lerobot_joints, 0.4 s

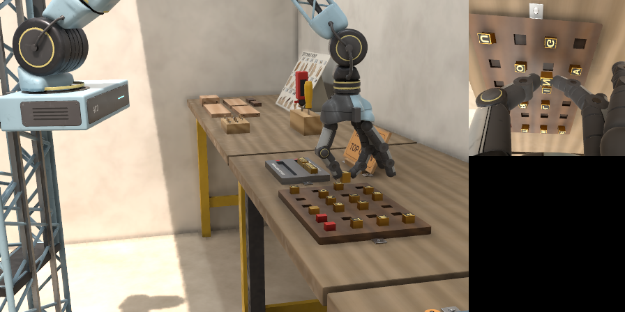R joints 7 45 3 98 -4 37 -17, 756 -57 64, 0 0 -100, 96 28 0, 15, tips 0 -21 175, 30 105 172, 0 17 178, -30 96 176. Torso joints 555. Camera 630 -1322 402, -10 97 -23, 99 9 -3
{"j1.pos": 7.1, "j2.pos": 45.2, "j3.pos": 3.5, "j4.pos": 97.6, "j5.pos": -4.4, "j6.pos": 37.3, "j7.pos": -17.3, "grip.pos": 10, "thumb_x.pos": 0.0, "thumb_y.pos": -21.1, "thumb_z.pos": 175.4, "index_x.pos": 30.3, "index_y.pos": 104.8, "index_z.pos": 172.0, "middle_x.pos": 0.0, "middle_y.pos": 17.5, "middle_z.pos": 177.5, "ring_x.pos": -30.3, "ring_y.pos": 96.4, "ring_z.pos": 175.6, "t1.pos": 554.6}

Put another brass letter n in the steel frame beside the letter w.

{"j1.pos": -1.4, "j2.pos": 43.0, "j3.pos": 3.2, "j4.pos": 102.5, "j5.pos": -3.7, "j6.pos": 35.0, "j7.pos": -9.4, "grip.pos": 0, "thumb_x.pos": 0.0, "thumb_y.pos": -14.1, "thumb_z.pos": 173.0, "index_x.pos": 30.3, "index_y.pos": 101.6, "index_z.pos": 173.4, "middle_x.pos": 0.0, "middle_y.pos": 6.6, "middle_z.pos": 173.7, "ring_x.pos": -30.3, "ring_y.pos": 94.6, "ring_z.pos": 176.3, "t1.pos": 554.6}
